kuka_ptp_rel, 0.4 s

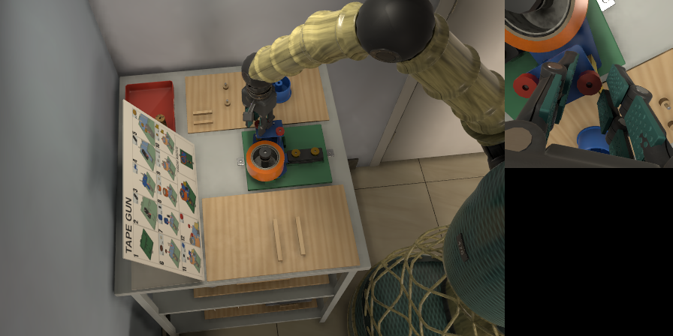R joints 140 -3 -30 116 39 -35 79, 622 -440 110, 0 0 -100, 72 -70 0, 33. Torso joints 661. Base. Camera 682 320 1286, -2 -46 -89, -100 7 -1

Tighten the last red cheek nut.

PTP_REL {A1 3.70, A2 7.67, A3 6.09, A4 -0.15, A5 -18.47, A6 4.26, A7 -30.95}
